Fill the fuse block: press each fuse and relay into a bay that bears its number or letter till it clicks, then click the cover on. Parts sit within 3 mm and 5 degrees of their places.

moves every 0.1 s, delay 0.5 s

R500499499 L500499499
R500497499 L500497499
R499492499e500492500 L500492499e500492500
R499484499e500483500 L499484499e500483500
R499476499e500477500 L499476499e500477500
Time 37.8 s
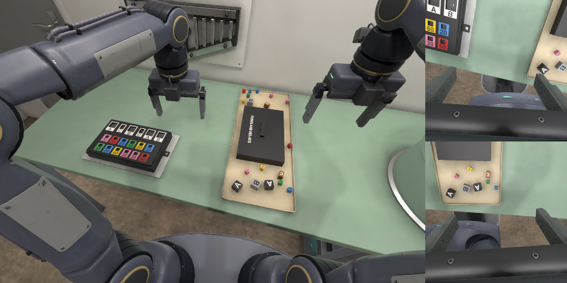C552 R567580328500600500600500490110e580533251 L476595349500600500600500490110e434533283 E505552

R500471499e500477501 L499471499e500477500
R500473499e500478501 L500473499e500478500
R500476499e500478501 L500476499e500478500
R500478499e500478500 L500478499e500478500
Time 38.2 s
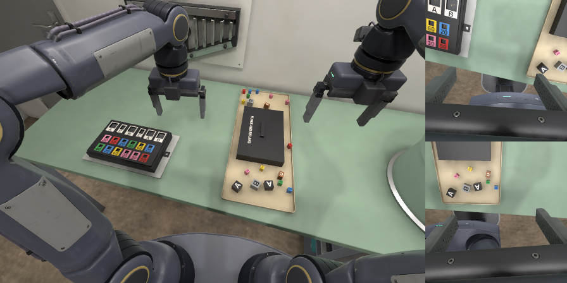C552 R567579328500600500600500490110e580534251 L476595349500600500600500490110e434534283 E505552

R499478499e500478500 L500478499e500478500
R499478499e500478500 L500478499e500478500
R499478498e500478500 L500479499e500478500
R500480498e500478499 L499480499e500478500
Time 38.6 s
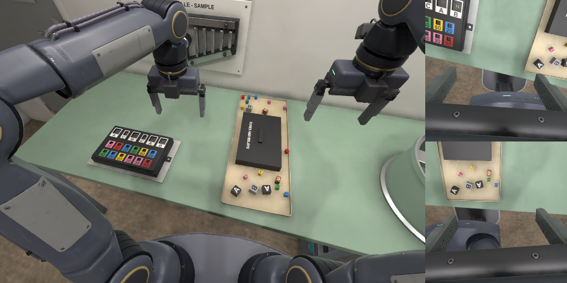C552 R567578328500600500600500490110e580534252 L476593349500600500600500490110e434534283 E505552

R500486499e500480499 L499486498e500480500
hold
hold
hold
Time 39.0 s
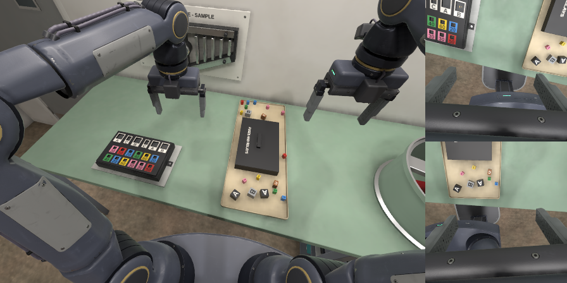C552 R567578328500600500600500490110e580534252 L476593349500600500600500490110e434534283 E505552

hold
hold
B501500501
B507503510
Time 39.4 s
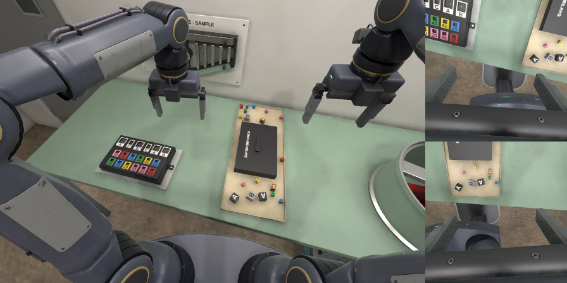C552 R567580328500600500600500490110e580533251 L476595349500600500600500490110e434533283 E505552

B518508525
B529513541
B539518555
B547522566
B551525572
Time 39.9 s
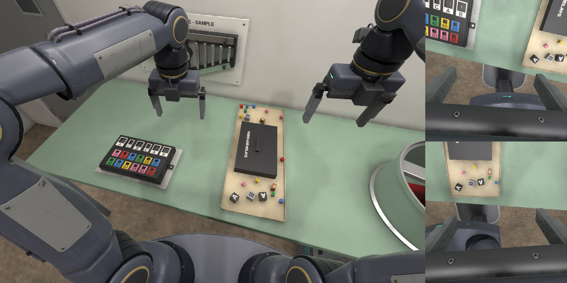C552 R567580328500600500600500490110e580533251 L476595349500600500600500490110e434533283 E505552

B551525573
B548524570
B542521561
L500498497 B534516549
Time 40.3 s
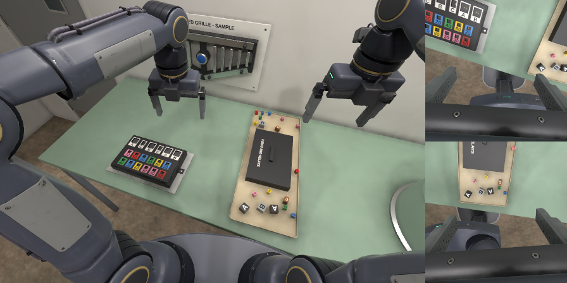C552 R567580328500600500600500490110e579533252 L476595349500600500600500490110e433533284 E505552

B525511536
B512505518
hold
hold
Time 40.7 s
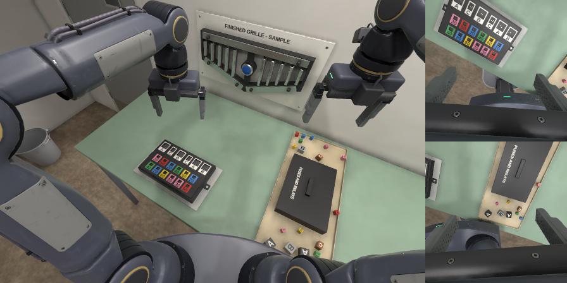C552 R567580328500600500600500490110e579533251 L476595349500600500600500490110e434533282 E505552

hold
hold
hold
hold
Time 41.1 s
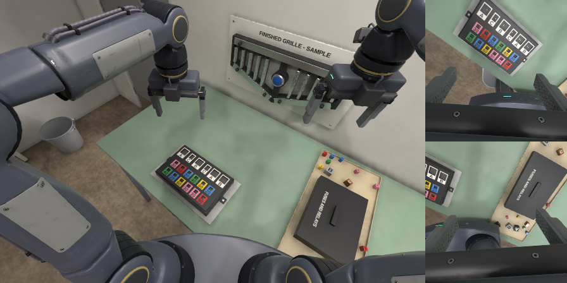C552 R567580327500600500600500490110e580533249 L476595348500600500600500490110e434533281 E505552

hold
hold
E488508
E464524
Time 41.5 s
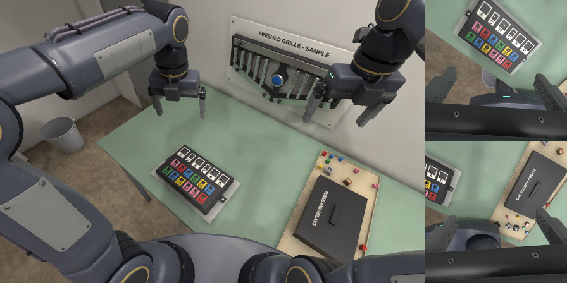C552 R567580328500600500600500490110e579533252 L476595349500600500600500490110e434533283 E505552

E436542
E422552
E430547
E455531
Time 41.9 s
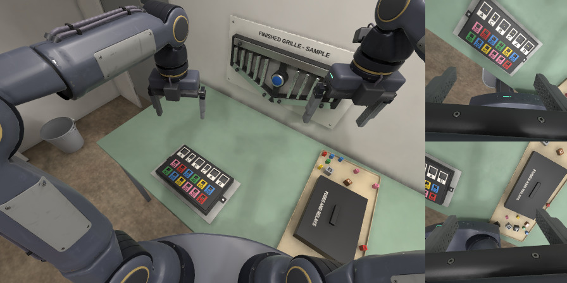C552 R567580328500600500600500490110e580533251 L476595349500600500600500490110e434533283 E505552

hold
hold
hold
hold
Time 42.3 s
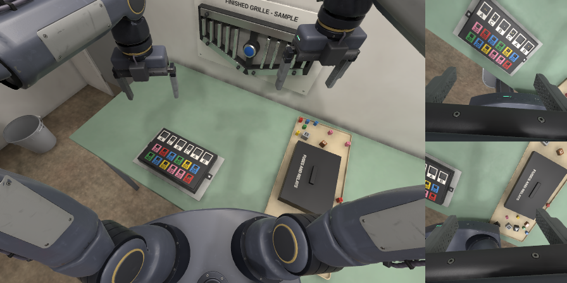C560 R547578342500600500599500510110e574531269 L454593344500600500599500510110e425531271 E494560

hold
hold
R509510505500498500460 L491501488
R520521512500495500460 L482502475500499500500
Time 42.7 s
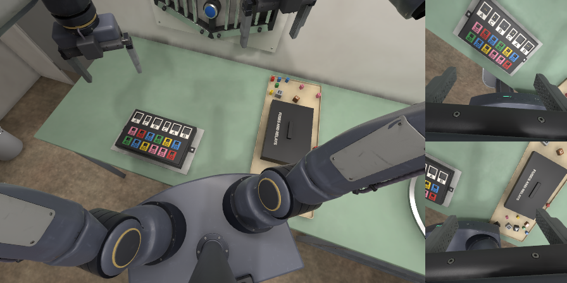C566 R530576350500600500597500525110e568529283 L437591338500600500597500526110e421529262 E485566

R531533518500493500460 L471502461
R538539521500491500500 L465503453500498500500
R540543523501490500460 L463504450500498500500
R542544525501490500460 L462504449500498500500
R541543524501490500462 L462504450
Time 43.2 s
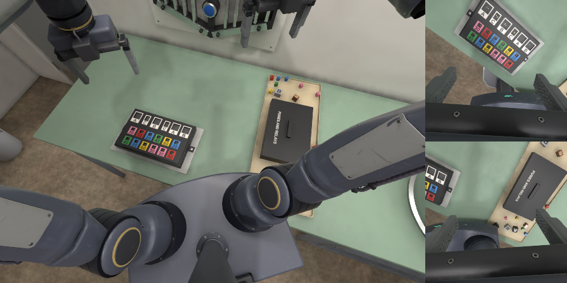C566 R532579352500600500596500527110e568529283 L435592335500600500597500526110e420529260 E485566

R541543524500490499500 L462504449499498500500
R540543524500490499500 L463504449499498500500
R540544524501491500500 L462503449499498501500
R539546523501491500500 L462503450500498501500
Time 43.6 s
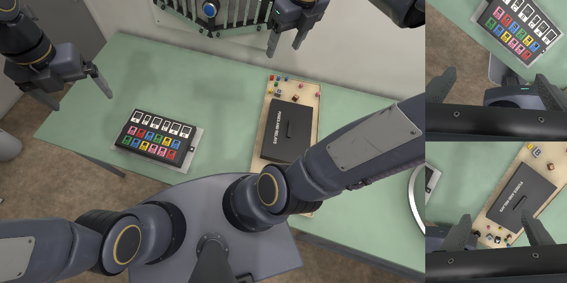C566 R547596361499600500592501540070e568530285 L421593317500600500596500528110e416529241 E485566

R538547522501491500500 L462503450500498501500
R537550522501491500500 L461504448499498500500
R535550521501492499500 L462504449499498500500e510512473
R530553519501493499500 L462504450e509512476
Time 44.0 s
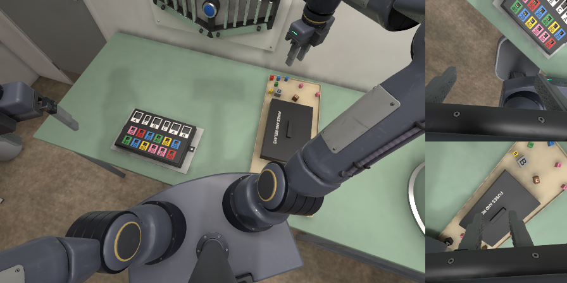C566 R564614372500600499585501553032e569533296 L405595296501600500595499531110e417533221 E485566

R526555517501493500500 L463503452500498501500e508510481
R521558513501495500500 L470503460
R514557509501497500500 L479502472
R507549504 L488501485
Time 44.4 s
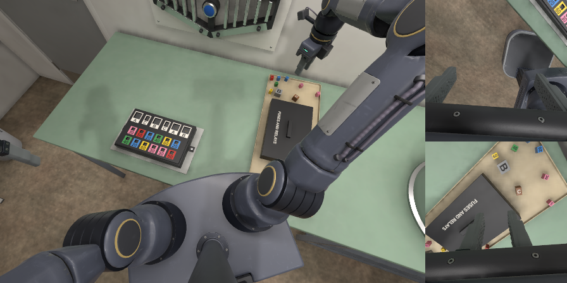C566 R580634381499600499578501563032e573540309 L389597275501600500594499533110e421537206 E485566

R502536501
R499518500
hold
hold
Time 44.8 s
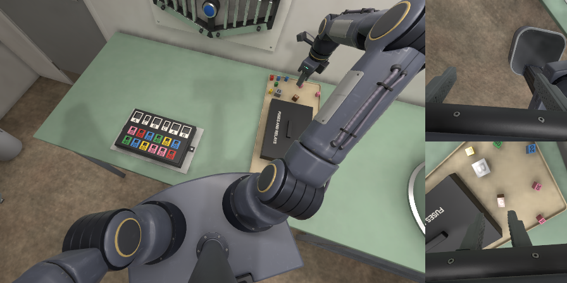C566 R590658387500600500572500569032e578553323 L376599258500600501594499535110e425542197 E485566

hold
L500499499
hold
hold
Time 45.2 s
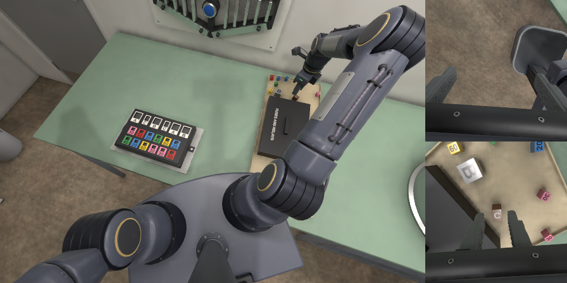C566 R591671388500600500571500570032e581561329 L374599256500600500594500535110e425542196 E485566

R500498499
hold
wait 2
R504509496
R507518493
